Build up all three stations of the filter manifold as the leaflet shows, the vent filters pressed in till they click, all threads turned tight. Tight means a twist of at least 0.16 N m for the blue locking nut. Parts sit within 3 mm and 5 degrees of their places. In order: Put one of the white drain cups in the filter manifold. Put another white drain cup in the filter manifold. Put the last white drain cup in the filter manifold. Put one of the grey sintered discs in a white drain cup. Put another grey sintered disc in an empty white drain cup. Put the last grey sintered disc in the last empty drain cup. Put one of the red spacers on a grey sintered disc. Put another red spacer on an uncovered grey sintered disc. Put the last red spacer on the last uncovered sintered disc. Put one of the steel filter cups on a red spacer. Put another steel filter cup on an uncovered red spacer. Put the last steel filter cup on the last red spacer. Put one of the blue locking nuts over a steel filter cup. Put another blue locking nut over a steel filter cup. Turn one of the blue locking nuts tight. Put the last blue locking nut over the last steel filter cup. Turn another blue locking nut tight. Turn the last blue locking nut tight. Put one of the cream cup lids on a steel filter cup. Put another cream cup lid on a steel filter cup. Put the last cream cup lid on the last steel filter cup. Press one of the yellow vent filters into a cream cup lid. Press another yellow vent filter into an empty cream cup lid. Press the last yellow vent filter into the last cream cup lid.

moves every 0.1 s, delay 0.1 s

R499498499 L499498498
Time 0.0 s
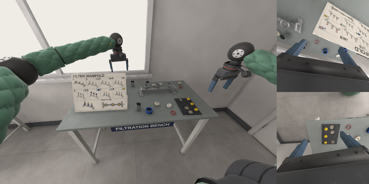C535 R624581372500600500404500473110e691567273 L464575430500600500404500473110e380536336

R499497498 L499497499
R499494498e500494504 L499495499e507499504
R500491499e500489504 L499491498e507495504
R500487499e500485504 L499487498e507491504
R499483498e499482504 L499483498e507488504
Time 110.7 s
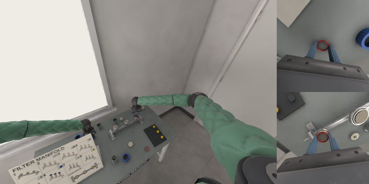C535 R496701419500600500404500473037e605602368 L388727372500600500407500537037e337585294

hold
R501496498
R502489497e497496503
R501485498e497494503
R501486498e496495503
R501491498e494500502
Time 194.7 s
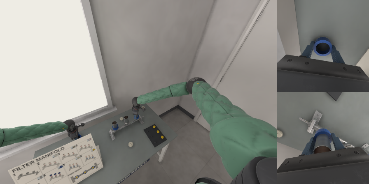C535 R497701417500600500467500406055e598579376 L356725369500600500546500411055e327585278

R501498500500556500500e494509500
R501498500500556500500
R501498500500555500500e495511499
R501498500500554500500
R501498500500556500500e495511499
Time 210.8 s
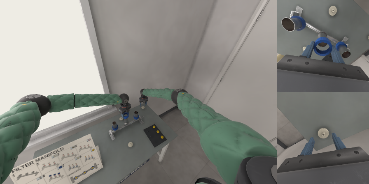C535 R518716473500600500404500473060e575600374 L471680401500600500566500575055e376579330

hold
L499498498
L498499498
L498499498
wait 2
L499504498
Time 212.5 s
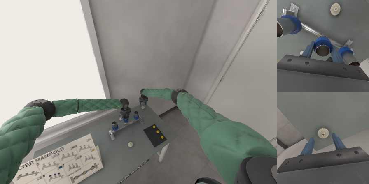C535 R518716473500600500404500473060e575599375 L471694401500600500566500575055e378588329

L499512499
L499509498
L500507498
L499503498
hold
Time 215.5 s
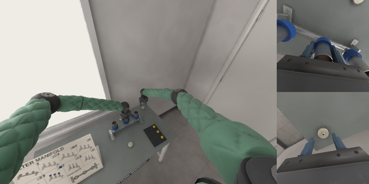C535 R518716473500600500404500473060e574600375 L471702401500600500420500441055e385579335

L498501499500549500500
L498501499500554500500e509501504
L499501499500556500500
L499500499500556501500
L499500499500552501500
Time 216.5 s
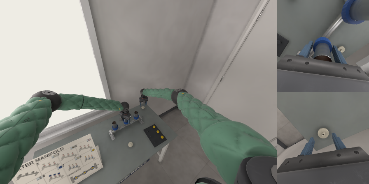C535 R518716473500600500404500473060e575599374 L471703400500600500411500545065e386577336

L499498498501445500500
L499498499501444500500
L499499498500445500500
L499498499500445500500e505512500
L499499499500444500500
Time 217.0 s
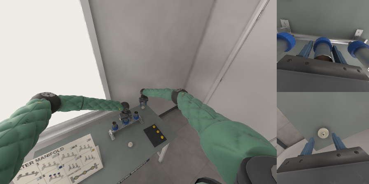C535 R518716473500600500404500473060e575600374 L471703400500600500422499438065e385580335

L499499498501445500500
L499499498501444500500e504510500
L500498499501445500500
L500498499500445500500
L499499498500445500500
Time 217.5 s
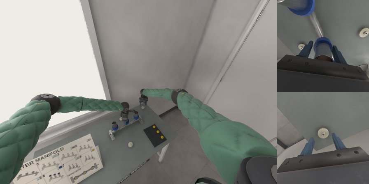C535 R518716473500600500404500473060e575599374 L471703400499600500504500400065e384581334

L499498499501445500500
L500498498501446500500e504512499
L500499498500444500500
L499499499500444500500
L499499499501446500500e504513499
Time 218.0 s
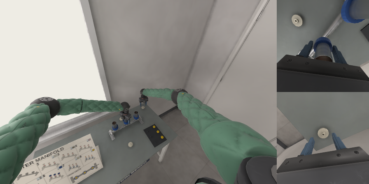C535 R518716473500600500404500473060e575599374 L471703400499600499589500454065e383585332

L500498499501445500500
L500499498500446500500
L499499498500445500500
L499498499501444500500e504513498
L499498499501446500500
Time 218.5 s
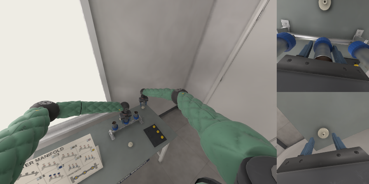C535 R518715473500600500404500473060e575599374 L471703400500600500578500562065e381590330

L500499498500454500500
L499500498500465500484
L500498499500494500500e507504502
L500498499500523500500
L500498499500542500500
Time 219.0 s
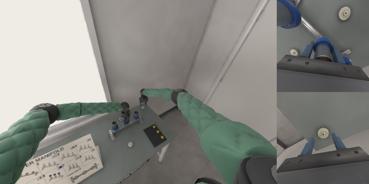C535 R518716473500600500404500473060e575600374 L471703401499600500548500587055e381593329

L500498498500552500500
L499498498500555500500e509495506
L499498498500555500500
L499498498500556500490
L499497498500556500500
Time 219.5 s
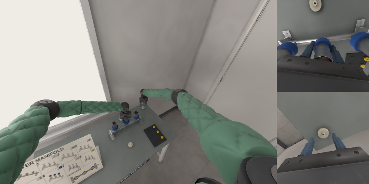C535 R518716473500600500404500473060e575600374 L471703401500600500600500509055e382588331

L499497498500555500500
L499497498499554500500e510497506
L498497498499555500500
L498497498500556500500
L498497498500554500500
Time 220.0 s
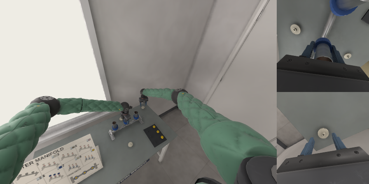C535 R518716473500600500404500473060e575599374 L471703400500600500558500418055e383584333

L498497498500555500500e508499504
L498497498500555500500
L498497498500556501500
L498497499500556501500
L498497499500555500500
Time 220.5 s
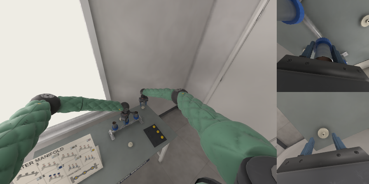C535 R518716473500600500404500473060e575599374 L471703400500600500458500409055e384581334

L498497499500555500500e510500505
L498497499500555501500
L498497499500555501500
L498497500500556501500
L498496500500555501500
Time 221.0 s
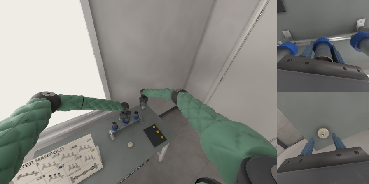C535 R518716473500600500404500473060e575599374 L471703400500600500400500501055e385578335

L499496500500554501500
L499496500500546501500
L499496500500538501500e508502503
L499496499500521501500e508502503
Le507504502
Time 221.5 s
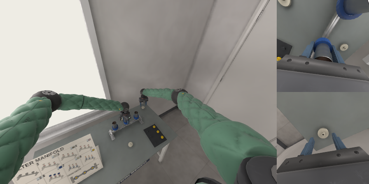C535 R518716473500600500404500473060e575599374 L471703400500600500427500569055e386577336

L499496499500501500500
hold
hold
L500496499501485500510
L500496499501468500500
L499497499500457500500
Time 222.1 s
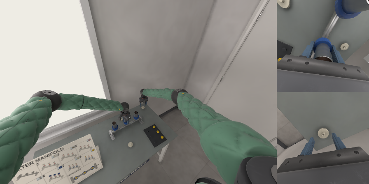C535 R518716473500600500404500473060e575599374 L471703400500600500423500564063e386577336

L499500498500449500500e506511501
L499499499500446500500
L500498499500445500500
L499499498500444500500
L499498498500444500500e504510500
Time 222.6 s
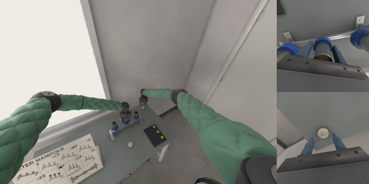C535 R518716473500600500404500473060e575600374 L471703400500600500403500475065e385578335

L499498498500446500500
L500499499501446500500
L499499499501444500500
L499499498500445500500
L499498498500446500500e505511500
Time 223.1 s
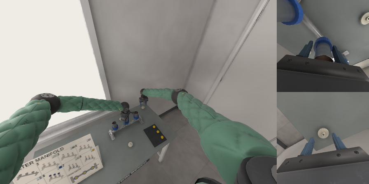C535 R518716473500600500404500473060e575599374 L471703400500600500474500403065e384581334

L500498499500446500500
L500498499501445500500
L499499498501444500500
L500498498500445500500e504512499
L500499498500446500500
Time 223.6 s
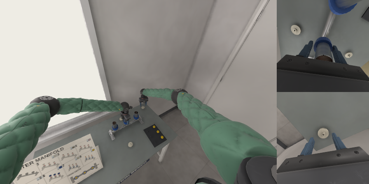C535 R518716473500600500404500473060e575600374 L470703400500600500570500429065e383584333

L500499499500445500500
L499498499500446500500
L499498499501445500500e504511499
L499499498501444500500
L499498499500444500500
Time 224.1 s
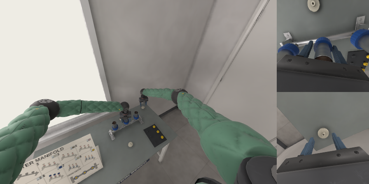C535 R518716473500600500404500473060e575599374 L471703400500600500594500533065e381588331

L499499498500445500500
L500499499500454500500
L500499498500466500484
L500498499500494500500e508504503
L500498499500522500500
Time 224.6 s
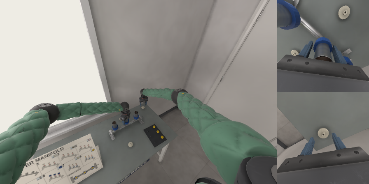C535 R518715473500600500404500473060e575599375 L471703400500600500542500591065e380593329

L500498499500541500500
L499498498500551500500
L499498498500556500500e509495506
L499497498500556500500
L499497498500556500490
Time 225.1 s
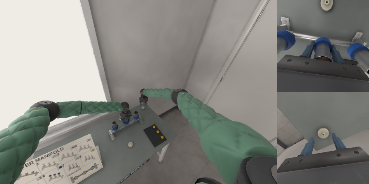C535 R518716473500600500404500473060e575599374 L471703400500600500592500540055e382589331

L499497498500556500500
L499497498500555500500e509497505
L499497498500555500500
L499497498500555500500
L498497498500554500500
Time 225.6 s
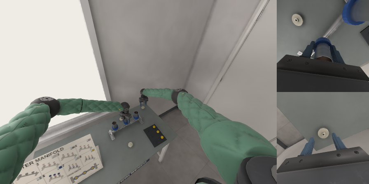C535 R518716473500600500404500473060e575599374 L471703400500600500580500439054e383585332

L498497498500556500500
L498497498500554500500e509498505
L498497498500554500500
L498497499500556501500
L498497499500555501500
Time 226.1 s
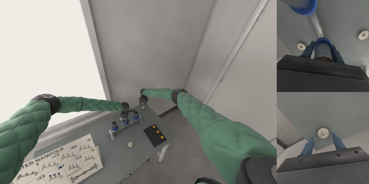C535 R518716473500600500404500473060e575599374 L471703400500600500477500403054e384581334

L498497499500554500500
L498497499500555501500
L498497499500555501500e510500505
L498496499500555501500
L498496499500556501500
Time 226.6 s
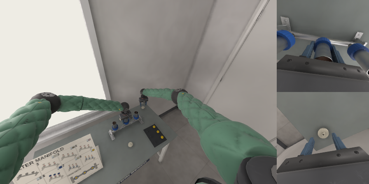C535 R518716473500600500404500473060e575599374 L471703400500600500408500460054e385579335

L498496499500556501500
L499496499500553501500
L499496499500547501500
L499496499500538501500e510503504
L499496499500522501500e510502504
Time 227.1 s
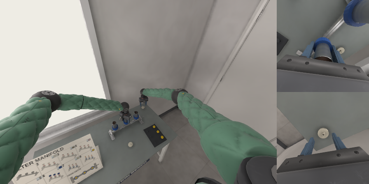C535 R518715473500600500404500473060e575599374 L471703400500600500417500555054e386577335

hold
hold
hold
L499496499501485500511
L499496499501469500500
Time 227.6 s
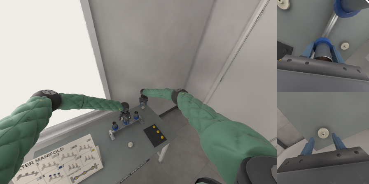C535 R518716473500600500404500473060e575599374 L471703400500600500429500570054e387576336

L499496499500456501500
L499497499500448501500
L500500498500446500500e505512500
L499499498501446500500
L499498499501444500500
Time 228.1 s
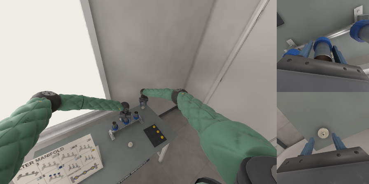C535 R518716473500600500404500473060e575600375 L471703400500600500400500497065e386578336

L499499499500445500500e505512500
L499499498500445500500
L500498498501445500500
L500499498501445500500
L499499498500445500500e505512500
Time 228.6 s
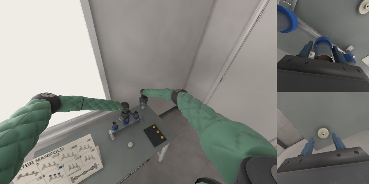C535 R518716473500600500404500473060e575600374 L471703400499600500454500411065e385580334

L499498499500445500500
L499498499501446500500
L499499499501445500500
L500498499501445500500e504512499
L500498498500444500500
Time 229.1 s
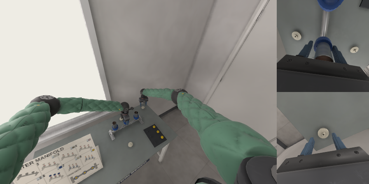C535 R518716473500600500404500473060e575600374 L470703400499600500552500415065e383583333

L500499498500446500500
L499499498501445500500e504513499
L499498499501444500500
L500498499500444500500
L500499498500444500500e505515498
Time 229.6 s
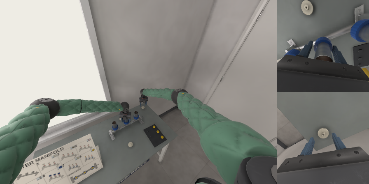C535 R518716473500600500404500473060e575599374 L471703400500600500600500503065e382587332

L499499499501445500500
L499498499501447500500e503511498
L499499498500453500500
L500498499500465500483
L500499498500494500500
